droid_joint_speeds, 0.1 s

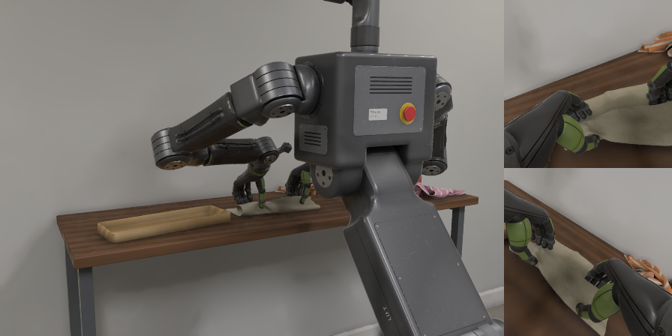R joints 33 41 -56 120 26 -68 60, 435 -86 40, -1 25 -97, 99 16 3, 43, tips 15 18 125, 21 76 126, 4 76 126, -13 76 121, -27 79 109. L joints 60 34 -90 117 17 -81 106, 453 55 37, 11 -22 -97, -97 -23 -6, 38, tips 15 -20 124, 21 -73 125, 4 -73 125, -12 -74 122, -28 -76 109. Torso joints 405. Base. Camera -835 729 376, 88 -45 -16, -46 -89 0

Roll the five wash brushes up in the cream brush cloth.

[0.20, -0.05, 0.08, -0.01, 0.19, -0.22, -0.03, 0.60, 0.000, 0.010, -0.001, 0.000, -0.029, -0.005, 0.000, -0.021, -0.010, 0.000, -0.032, 0.000, -0.005, -0.032, -0.001, 0.15, 0.03, 0.13, 0.01, 0.27, 0.01, -0.21, 0.60, 0.000, 0.000, 0.000, 0.000, 0.000, 0.000, 0.000, 0.000, 0.000, 0.000, 0.000, 0.000, 0.000, 0.000, 0.000, 0.000, 0.000, 0.000, 0.00]
